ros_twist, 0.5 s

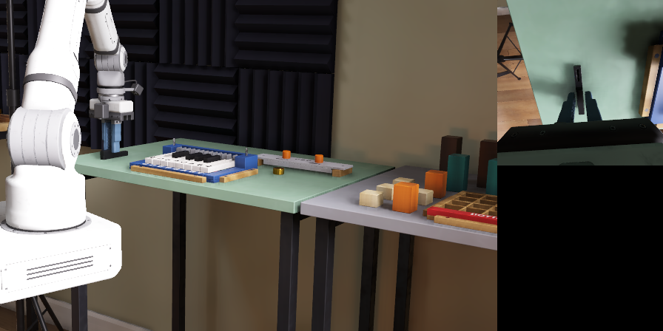R 421 367 808, -1 -1 -100, 25 -97 1, 17. Base. Camera -552 -1255 1119, 65 73 -18, 75 -66 3

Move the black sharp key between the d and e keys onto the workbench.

twist: {linear: {x: 0.024, y: -0.066, z: 0.070}, angular: {x: 0.00, y: 0.00, z: 0.00}}
gripper: {position: 0.017}
cmd_vel: {linear: {x: 0.000, y: 0.000}, angular: {z: 0.000}}
